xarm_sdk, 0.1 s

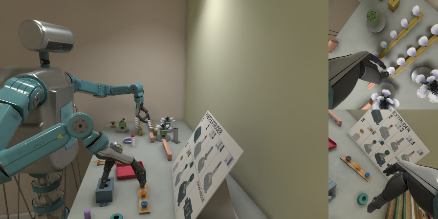R 381 -420 992, 0 0 -100, 100 0 0, 96, tips 15 -12 123, 21 106 124, 4 106 125. L 538 355 977, 75 -5 -66, 66 -3 75, 0, tips 20 -48 121, 21 -77 126, 5 -31 87. Base. Camera 408 -1007 1356, 17 96 -22, 99 -17 1
right.set_servo_cartesian([380.9, -420.0, 992.1, -180.0, 0.0, 90.0])
right.set_gripper_position(850)
right.move_thumb(15.0, -12.0, 123.1)
right.move_index(21.2, 105.6, 124.3)
right.move_middle(4.0, 106.3, 125.3)
left.set_servo_cartesian([538.5, 354.8, 976.8, 131.2, 0.6, 86.7])
left.set_gripper_position(0)
left.move_thumb(19.9, -48.3, 121.3)
left.move_index(21.4, -77.0, 125.9)
left.move_middle(5.3, -31.1, 87.4)
base.move(0.0, 0.0, 0.0)

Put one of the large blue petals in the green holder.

right.set_servo_cartesian([380.9, -420.1, 992.1, -180.0, 0.0, 90.1])
left.set_servo_cartesian([539.2, 354.6, 961.9, 131.1, 0.5, 86.8])
left.move_thumb(19.5, -48.8, 121.6)
left.move_index(21.4, -76.8, 125.8)
left.move_middle(5.3, -31.0, 85.7)
